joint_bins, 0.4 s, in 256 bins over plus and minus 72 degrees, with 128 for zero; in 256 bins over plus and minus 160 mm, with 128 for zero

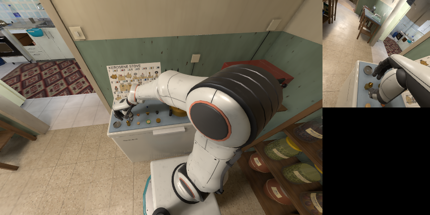R joints -29 3 126 38 30 -76, 460 324 98, 0 -1 -100, 49 87 0, 42, tips 22 35 176, 33 98 178, 9 98 178, -14 57 94, -30 55 84. Torso joints 495. Base. Head -8 50. Camera 17 147 708, 64 -9 -77, -14 -99 0

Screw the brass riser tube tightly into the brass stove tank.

128 129 128 130 127 126 79 128 128 128 128 128 128 128 128 128 128 128 128 128 128 128 128 128 128 128 128 128
